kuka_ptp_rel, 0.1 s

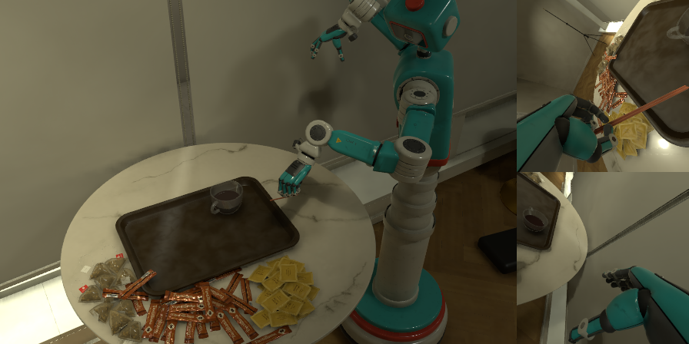R joints 136 6 -75 92 -88 105 -94, 296 55 340, 0 0 -100, 100 0 0, 63, tips 10 -8 81, 14 69 82, 3 70 83, -8 70 80, -19 69 68. L joints 97 95 -81 104 54 -83 57, 310 435 169, -6 12 -99, -65 -76 -5, 0, tips 11 -24 72, 12 -36 73, 4 -29 46, -6 -27 41, -14 -26 37. Torso joints 271. Camera 114 1405 1026, 21 -75 -62, -97 -26 -1

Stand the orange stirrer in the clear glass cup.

R: PTP_REL {A1 -0.20, A2 0.07, A3 -0.10, A4 0.37, A5 -0.07, A6 -0.12, A7 0.26}
L: PTP_REL {A1 0.10, A2 -6.49, A3 -0.18, A4 -5.13, A5 -1.89, A6 -1.32, A7 0.41}
L: GRIP(0.3)
SET_torso({t1 1.4})
